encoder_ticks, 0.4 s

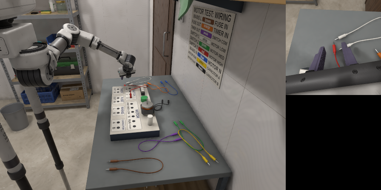R joints -84 105 121 94 -65 -76 53, 594 512 87, -14 64 -76, 95 29 7, 40. Torso joints 674. Base. Camera 584 -718 636, 10 86 -50, 99 -12 -1
1098,3246,3422,3116,1310,1186,2656,40,674,0,0,2048

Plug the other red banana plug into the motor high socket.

1110,3237,3435,3100,1314,1189,2696,40,674,0,0,2048
